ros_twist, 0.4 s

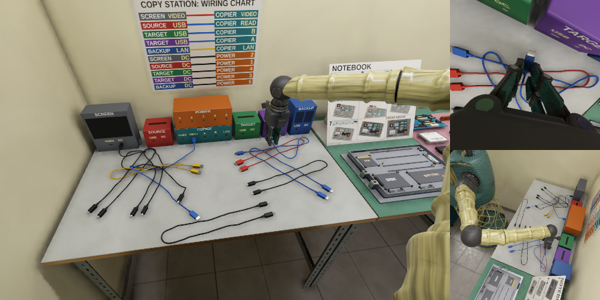R 770 -447 855, 7 0 -100, -7 -100 0, 15. Base. Head -18 40. Camera 131 -28 1413, 73 -24 -64, -31 -95 0

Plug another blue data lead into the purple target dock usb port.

twist: {linear: {x: -0.016, y: -0.039, z: -0.014}, angular: {x: 0.00, y: 0.00, z: -0.21}}
gripper: {position: 0.011}
cmd_vel: {linear: {x: 0.000, y: 0.000}, angular: {z: 0.000}}
head: {pan: 0.00, tilt: 0.00}
